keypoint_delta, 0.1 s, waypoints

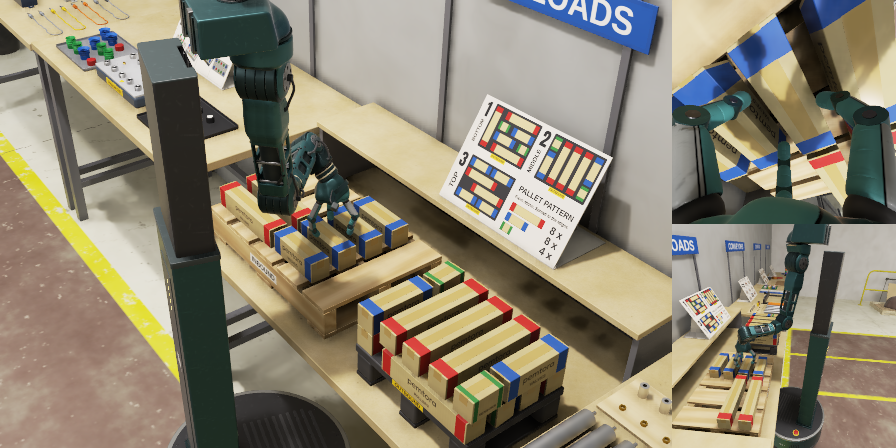R -20 1339 1955, 0 100 0, -91 0 42, 85, tips 0 -52 152, 44 25 152, -43 25 152. Base. Camera 1520, 0 56 83, 100 1 0

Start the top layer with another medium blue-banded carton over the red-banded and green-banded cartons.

R500523500505501498494501503t500498500i503502500m497502500 B500500500
